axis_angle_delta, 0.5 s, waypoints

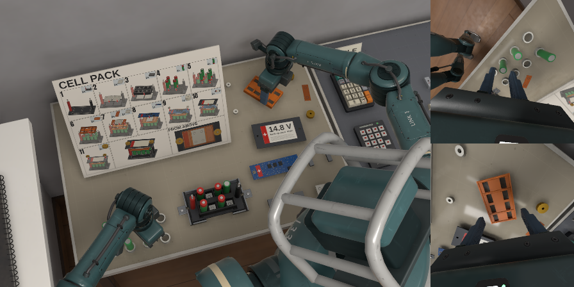R 591 -220 840, 0 0 -100, 46 -89 0, 78. L 346 286 893, -1 0 -100, 95 31 -1, 30. Base. Camera -48 318 2144, 38 -21 -90, -46 -89 2

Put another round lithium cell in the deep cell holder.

right position: 0.0 0.0 0.0
left position: 0.3 0.1 -3.2
base: 0.0 0.0 0.0
